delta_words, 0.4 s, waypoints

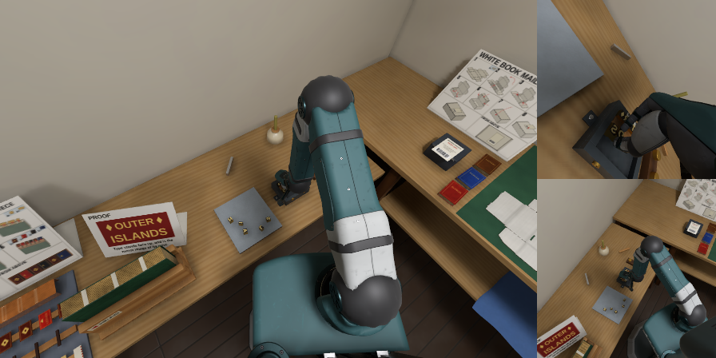R 77 865 503, 25 96 8, -53 7 84, 5, tips 15 32 124, 16 61 126, 7 44 67. Base. Head -2 58. Camera 923, 0 85 53, 100 0 0

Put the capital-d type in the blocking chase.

R right 0 tipaway 1 cw 1 close 3t500501499i500499499m500500500
